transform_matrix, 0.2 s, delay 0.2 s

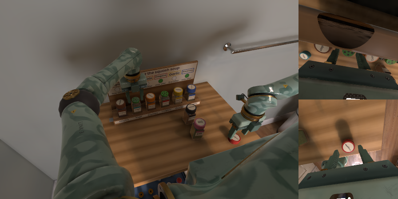R 306 -242 51, -1 0 -100, 0 -100 0, 59. L 585 135 112, -1 0 -100, 0 -100 0, 50. Base. Camera 60 209 609, 70 -19 -69, -28 -96 -2
right matrix: 1.000 0.000 -0.007 0.306 0.000 -1.000 -0.002 -0.242 -0.007 0.002 -1.000 0.051; gripper: 0.059
left matrix: 1.000 0.004 -0.009 0.585 0.004 -1.000 -0.002 0.135 -0.009 0.002 -1.000 0.112; gripper: 0.050
base: 0.000 0.000 0.000

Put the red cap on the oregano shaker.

right matrix: 1.000 -0.001 -0.006 0.307 -0.001 -1.000 -0.002 -0.243 -0.006 0.002 -1.000 0.027
left matrix: 0.997 0.074 -0.002 0.556 0.074 -0.997 -0.002 0.182 -0.002 0.001 -1.000 0.143; gripper: 0.060
